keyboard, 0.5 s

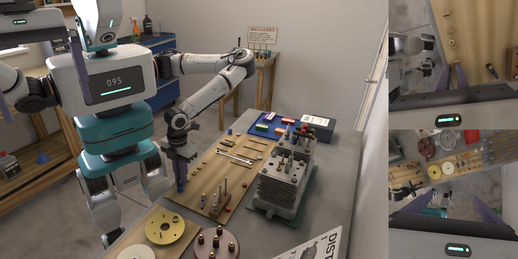R -289 192 448, 0 100 0, -84 0 -55, 128. L -77 629 718, 0 100 0, 79 0 -61, 17. Base. Camera 652, -2 50 87, 100 5 0

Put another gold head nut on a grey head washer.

L> d6 r24 s2 q8 x17
